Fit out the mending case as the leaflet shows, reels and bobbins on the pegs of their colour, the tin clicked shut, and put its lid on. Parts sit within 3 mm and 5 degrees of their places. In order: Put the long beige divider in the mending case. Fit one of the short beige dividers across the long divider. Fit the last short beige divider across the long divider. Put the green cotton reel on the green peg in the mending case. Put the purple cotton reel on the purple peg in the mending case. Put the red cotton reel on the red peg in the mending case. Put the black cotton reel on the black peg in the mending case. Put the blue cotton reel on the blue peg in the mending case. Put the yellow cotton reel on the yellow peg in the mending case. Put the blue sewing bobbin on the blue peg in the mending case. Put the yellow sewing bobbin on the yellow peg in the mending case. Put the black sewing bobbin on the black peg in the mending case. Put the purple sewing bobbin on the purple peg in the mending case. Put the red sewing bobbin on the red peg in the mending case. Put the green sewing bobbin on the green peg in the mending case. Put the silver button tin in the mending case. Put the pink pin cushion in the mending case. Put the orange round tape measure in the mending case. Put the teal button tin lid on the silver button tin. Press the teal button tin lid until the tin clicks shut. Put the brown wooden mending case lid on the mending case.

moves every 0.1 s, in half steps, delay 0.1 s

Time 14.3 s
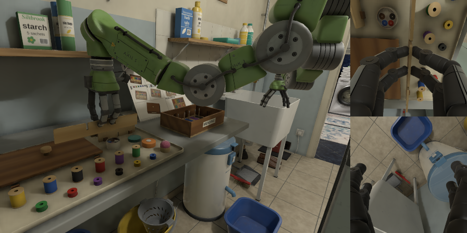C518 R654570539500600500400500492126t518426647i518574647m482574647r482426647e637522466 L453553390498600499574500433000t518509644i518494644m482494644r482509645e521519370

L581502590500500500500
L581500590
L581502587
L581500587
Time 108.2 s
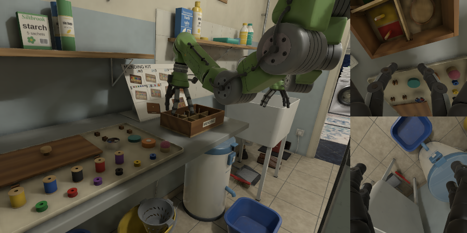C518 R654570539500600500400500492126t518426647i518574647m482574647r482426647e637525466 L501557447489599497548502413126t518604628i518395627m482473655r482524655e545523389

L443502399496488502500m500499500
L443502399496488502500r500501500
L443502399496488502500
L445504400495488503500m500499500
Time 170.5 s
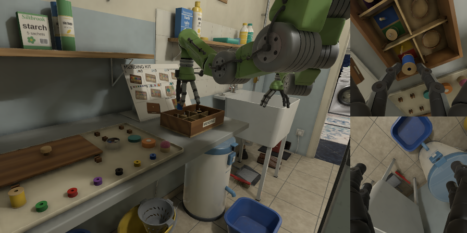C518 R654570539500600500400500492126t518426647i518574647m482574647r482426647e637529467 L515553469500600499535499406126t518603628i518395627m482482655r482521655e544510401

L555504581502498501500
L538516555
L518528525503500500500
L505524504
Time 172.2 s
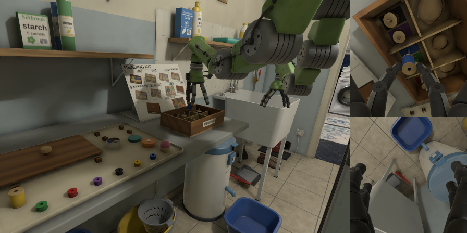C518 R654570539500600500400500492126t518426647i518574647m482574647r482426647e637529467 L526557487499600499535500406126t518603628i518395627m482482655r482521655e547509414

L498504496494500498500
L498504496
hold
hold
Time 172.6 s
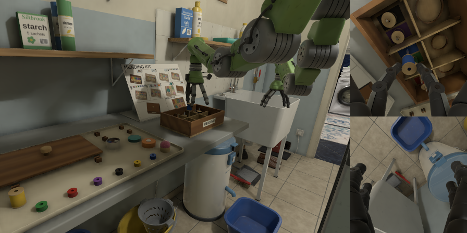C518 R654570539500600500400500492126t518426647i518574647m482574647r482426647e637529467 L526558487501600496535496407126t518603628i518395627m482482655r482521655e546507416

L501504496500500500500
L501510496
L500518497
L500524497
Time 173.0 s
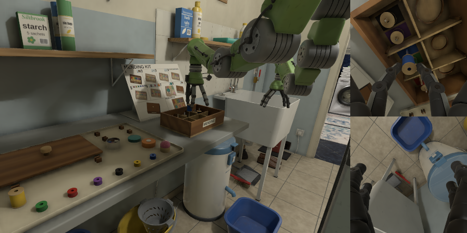C518 R654570539500600500400500492126t518426647i518574647m482574647r482426647e637529467 L526560487501600496535496407126t518603628i518395627m482482655r482521655e546508415

L500536497
L500544497
L501542496
L501530496
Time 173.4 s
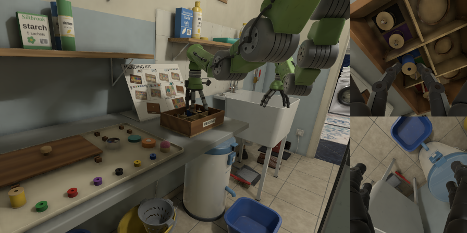C518 R654570539500600500400500492126t518426647i518574647m482574647r482426647e637529467 L526567487501600495535495407126t518603628i518395627m482482655r482521655e546510415

L501516496
hold
hold
L500498497
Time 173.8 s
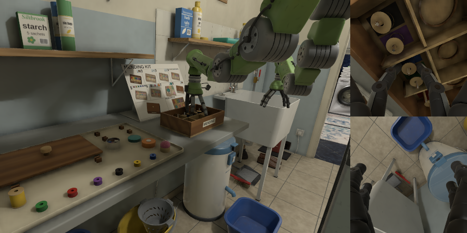C518 R654570539500600500400500492126t518426647i518574647m482574647r482426647e637529467 L526572487501600496535496407126t518603628i518395627m482482655r482521655e547512415

Lm500498500r500502500
hold
Lm500499500r500501500
Lm500499500r500501500
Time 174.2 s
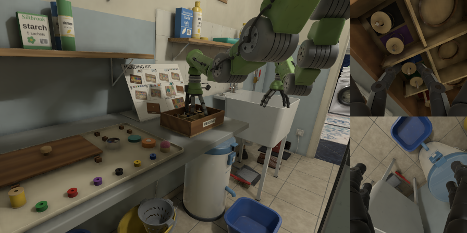C518 R654570539500600500400500492126t518426647i518574647m482574647r482426647e637529467 L526572487501600496535496407126t518603628i518395627m482480655r482522655e547512415

Lm500499500r500501500
hold
Lm500499500r500501500
Lm500499500r500501500
hold
Lm500499500r500501500
hold
Lr500501500
hold
L500496497
L500478497r500501500
L499456494
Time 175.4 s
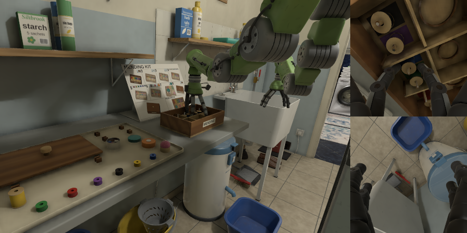C518 R654570539500600500400500492126t518426647i518574647m482574647r482426647e637529467 L526571487501600496535496407126t518603628i518395627m482478655r482525655e547512415

L491432482m500499500
L480422465r500501500
L458444437
L440478412m500499500
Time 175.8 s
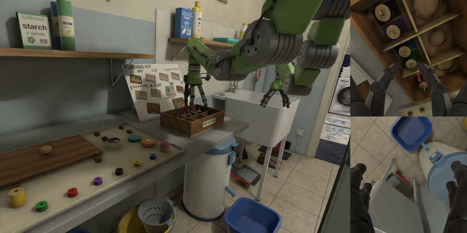C518 R654570539500600500400500492126t518426647i518574647m482574647r482426647e637529467 L523558482501600497535497406126t518603628i518395627m482478655r482526655e546510413

L433498398499498502500r500501500
L432500397497498503500
L432502397m500499500
L431502399r500501500
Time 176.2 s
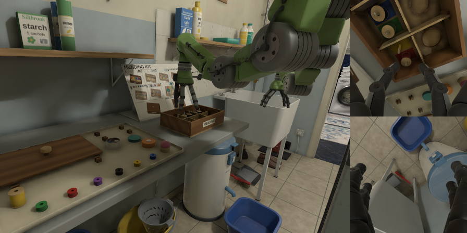C518 R654570539500600500400500492126t518426647i518574647m482574647r482426647e637529467 L509556462499600497536497407126t518603628i518395627m482477655r482526655e543514399

L432502400e493502442
Re500496500 L433502398497498503500m500499500e495500444
Re500500500 L432502397r500501500e496500448
L432504397
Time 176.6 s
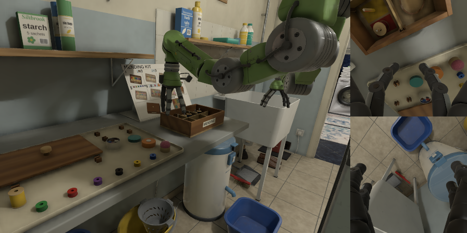C518 R654570539500600500400500492126t518426647i518574647m482574647r482426647e637528467 L496557442498600497537498407126t518603628i518395627m482476655r482527655e542515387

L432502397499500502500m500499500
L432502397r500501500
L432502397497498503500
L432500397m500499500
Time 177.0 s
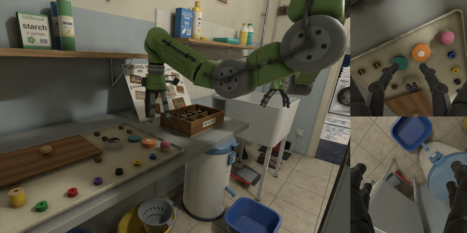C518 R654570539500600500400500492126t518426647i518574647m482574647r482426647e637528467 L482557422498600497537498407126t518603628i518395627m482475655r482528655e541516377

L432500397499500504500r500501500
L432502397
L432502397m500499500
L433502398499498502500r500501500
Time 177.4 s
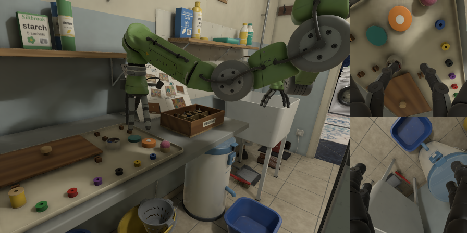C518 R654570539500600500400500492126t518426647i518574647m482574647r482426647e637528467 L468557401496600497537499407126t518603628i518395627m482474655r482529655e538516371

L432500400499498504500
Re500502500 L432502400m500499500e465488476
L433502398
L433500398499498504500r500501500
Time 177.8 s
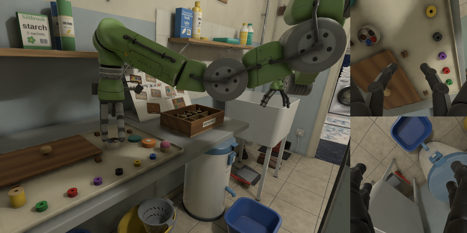C518 R654570539500600500400500492126t518426647i518574647m482574647r482426647e637528467 L454558381495600497538499407126t518603628i518395627m482473655r482530655e532515367

L433500398m500499500
L432500400
L432500400t500501499
L434500401499498504500m500499500r500501500
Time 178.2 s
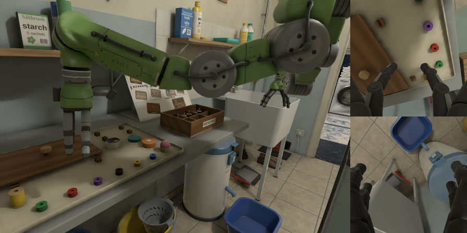C518 R654570539500600500400500492126t518426647i518574647m482574647r482426647e637529467 L441558360494600497538499408126t518603628i518395627m482472655r482530655e522512361

L435508403
L440518409
L454524431m500499500
L469524453r500501500
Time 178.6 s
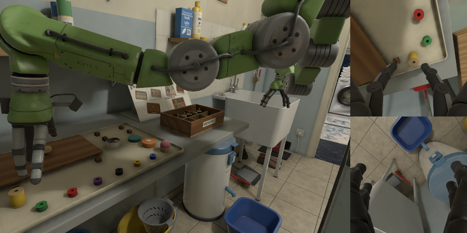C518 R654569539500600500400500492126t518426647i518574647m482574647r482426647e637529467 L428561341493600497539500408126t518604627i518395627m482472655r482531655e510508353

L485514477
L498504493m500499500
hold
Lr500501500
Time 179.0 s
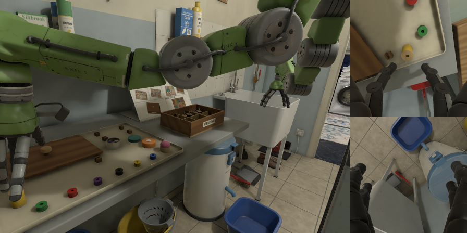C518 R654569539500600500400500492126t518426647i518574647m482574647r482426647e637529467 L425564337492600496539500408126t518604627i518395627m482471655r482531655e506506350

hold
L501500498m500499500
hold
Lr500501500
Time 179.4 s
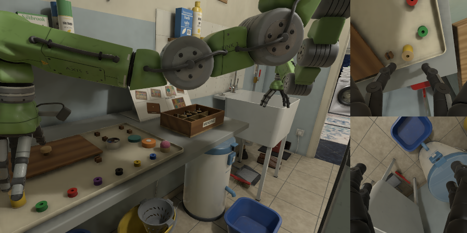C518 R654569539500600500400500492126t518426647i518574647m482574647r482426647e637529467 L425564337492600496539500408126t518604627i518395627m482470655r482532655e506507350

L503500500
Lm500499500
hold
L501498498
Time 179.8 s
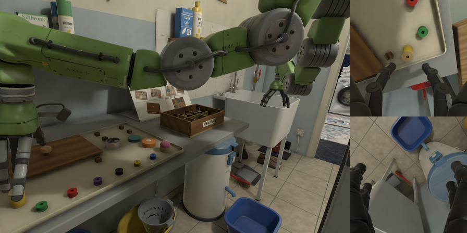C518 R654569539500600500400500492126t518426647i518574647m482574647r482426647e637529467 L425564337492600496539500408126t518604627i518395627m482470655r482533655e506507350

Re502512504 L501504498r500501500e500516500
L503516500m500499500e500518500
L502528501e502516501
L502534501502502501500e502508501
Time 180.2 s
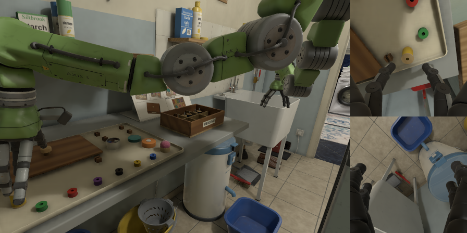C518 R654569539500600500400500492126t518426647i518574647m482574647r482426647e637530468 L425566337492600496539500408126t518604627i518395627m482469655r482533655e506509350

L504538501
L503530500m500499500r500501500
L501516498
hold
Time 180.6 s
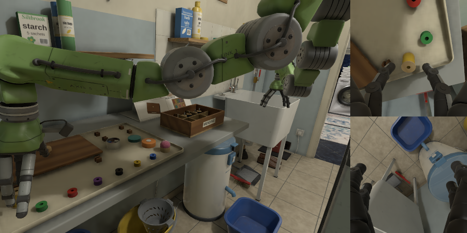C518 R654569539500600500400500492126t518426647i518574647m482574647r482426647e638530468 L425573337492600497539500408126t518604627i518395627m482468655r482534655e507511350

hold
Lm500499500
hold
Lr500501500
hold
hold
Lm500499500
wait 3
Lm500502500r500498500
hold
hold
Lm500502500r500498500
Lm500502500r500498500
Lm500502500r500498500
Lm500502500r500498500
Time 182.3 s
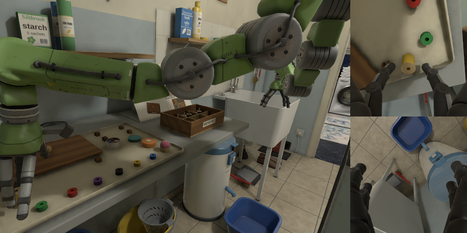C518 R654569539500600500400500492126t518426647i518574647m482574647r482426647e638530468 L425573337492600497539500408126t518604627i518395627m482470655r482532655e507511350

Lm500502500r500498500
Lm500502500r500498500
Lm500502500r500498500
Lm500502500r500498500
Lm500502500r500498500
Lm500502500r500498500
Lm500502500r500498500
Lm500502500r500498500
Lm500502500r500498500
Lm500502500r500498500
Lt500499501m500502500r500498500
Lm500502500r500498500
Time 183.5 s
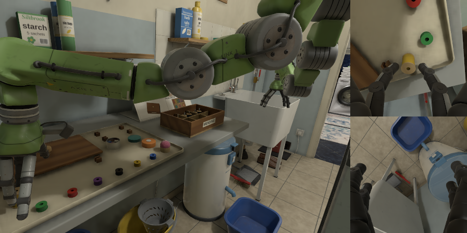C518 R654569539500600500400500492126t518426647i518574647m482574647r482426647e638530468 L425573337492600497539500408126t518604628i518395627m482476655r482525655e507511350

Lm500502500r500498500
Lm500502500r500498500
Lm500502500r500498500
Lm500502500r500498500
Lm500502500r500498500
Lm500502500r500498500
Lm500502500r500498500
Lm500502500r500498500
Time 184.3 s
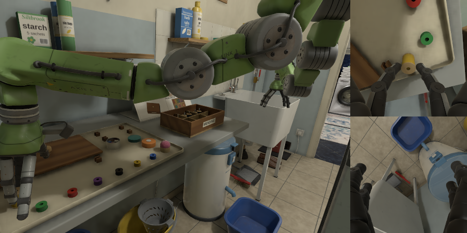C518 R654569539500600500400500492126t518426647i518574647m482574647r482426647e638530468 L425573337492600497539500408126t518603628i518395627m482480655r482521655e507511350

Lm500502500r500498500
hold
Lr500498500
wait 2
L503478500
L503454500
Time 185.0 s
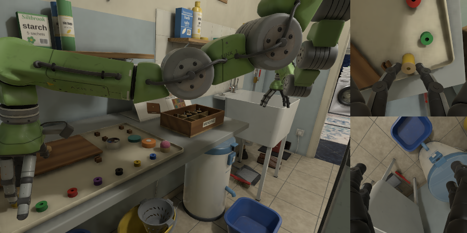C518 R654569539500600500400500492126t518426647i518574647m482574647r482426647e638530468 L425573337492600497539500408126t518603629i518395627m482481655r482520656e507511350

L505424504
L511408515
L528416541
L546442569
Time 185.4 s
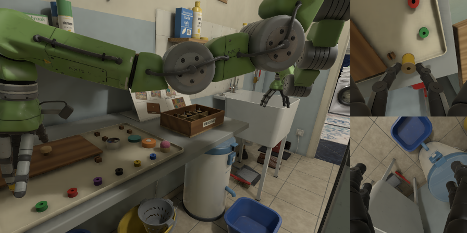C518 R654569539500600500400500492126t518426647i518574647m482574647r482426647e637530468 L426560339491600497538501408126t518603629i518395627m482481655r482520656e508508351

L561472589
L566490596500498497500
L568498597
L566500599501498498500
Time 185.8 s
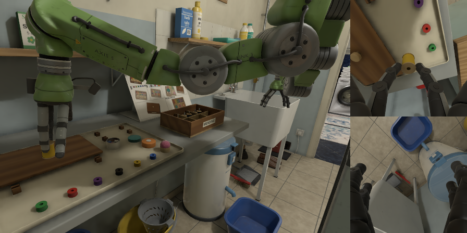C518 R654569539500600500400500492126t518426647i518574647m482574647r482426647e637530468 L437552355491600496539500408126t518603629i518395627m482481655r482520656e517511358

L566502599
L568502597
L568500597
L566500599
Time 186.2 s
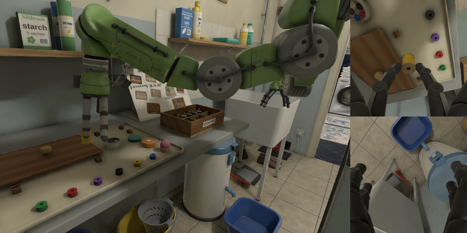C518 R654569539500600500400500492126t518426647i518574647m482574647r482426647e637530468 L450552376491599496540500408126t518603629i518395627m482481655r482520656e528515365

L566502599500498497500e536502525
L565502597e532500524
L566502596e529502524
L566500596e524506525
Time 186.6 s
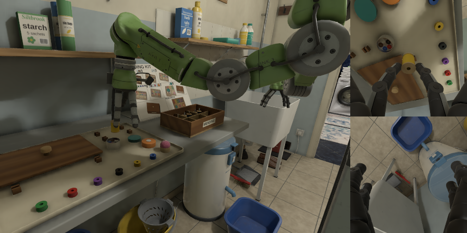C518 R654570539500600500400500492126t518426647i518574647m482574647r482426647e637530468 L463552396491600496541500409126t518603629i518395627m482481655r482520656e536516370

L566500596e520504527
L566500596503498500500e514502530
L566500596e513494531
L565498595e510490535
